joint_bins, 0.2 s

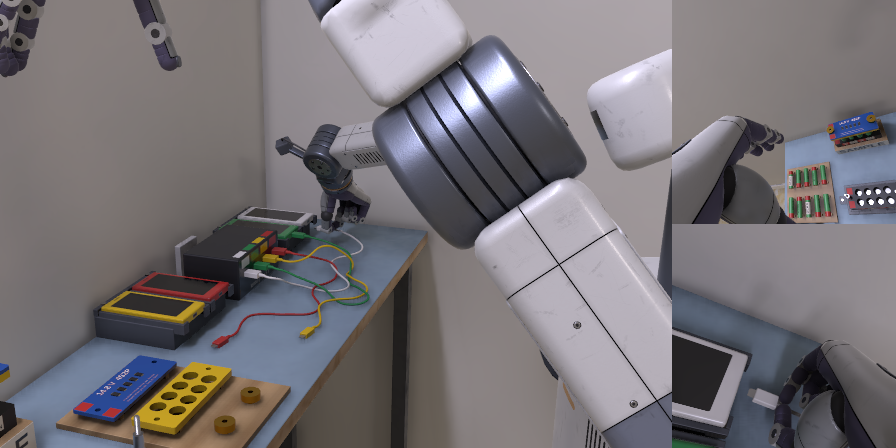R joints -14 113 -26 54 94 -61 97, 317 -889 821, 17 -11 -98, -54 -84 0, 0, tips 17 37 106, 19 52 107, 6 44 66, -10 42 59, -22 40 54. L joints 143 -13 -85 21 94 -105 35, 529 -50 1260, 0 0 -100, -100 0 0, 96, tips 15 12 123, 21 -106 124, 4 -106 125, -13 -107 122, -28 -104 102. Torso joints 467. Base. Camera 364 593 1337, -3 -95 -32, -100 4 0

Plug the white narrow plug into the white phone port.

137 128 123 130 127 131 119 0 128 128 128 128 128 128 128 128 128 128 128 128 128 128 128 128 127 128 126 128 128 127 255 128 128 128 128 128 128 128 128 128 128 128 128 128 128 128 128 128 128 128
